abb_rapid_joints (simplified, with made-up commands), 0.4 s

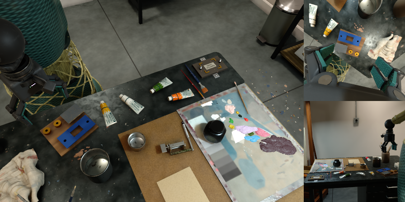R joints 147 12 47 112 -37 -59 37, 593 52 902, -1 -1 -100, 41 -91 0, 108. Torso joints 395. Base. Camera 1025 171 1430, -50 25 -83, 43 90 1
MoveAbsJ [147.0,12.3,47.2,111.7,-37.2,-59.1,36.7], v10, fine, tool0;
g_MoveTo 107.7;
Set_torso [395.3];
Set_base [0.0,0.0,0.0];

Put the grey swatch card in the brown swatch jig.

MoveAbsJ [144.0,13.0,50.2,113.4,-41.3,-59.5,23.9], v80, fine, tool0;
g_MoveTo 95.2;
Set_base [0.2,0.0,0.0];
